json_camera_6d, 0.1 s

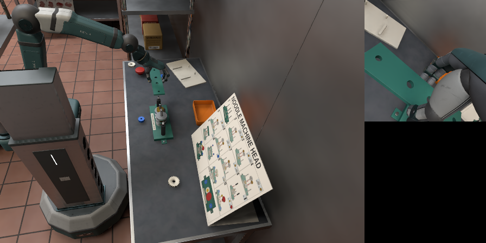R -125 -204 1174, -7 68 73, 98 -10 18, 47, tips 15 16 124, 24 77 125, 6 78 125. Base. Camera 883, 7 -68 -73
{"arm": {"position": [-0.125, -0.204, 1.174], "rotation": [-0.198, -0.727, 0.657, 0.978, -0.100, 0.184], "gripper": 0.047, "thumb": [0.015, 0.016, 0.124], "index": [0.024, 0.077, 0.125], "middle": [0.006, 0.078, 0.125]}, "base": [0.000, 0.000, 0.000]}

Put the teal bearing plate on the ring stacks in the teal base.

{"arm": {"position": [-0.125, -0.204, 1.173], "rotation": [-0.199, -0.728, 0.656, 0.978, -0.101, 0.184], "gripper": 0.032, "thumb": [0.016, 0.036, 0.120], "index": [0.023, 0.065, 0.123], "middle": [0.006, 0.068, 0.123]}, "base": [-0.044, 0.000, 0.001]}
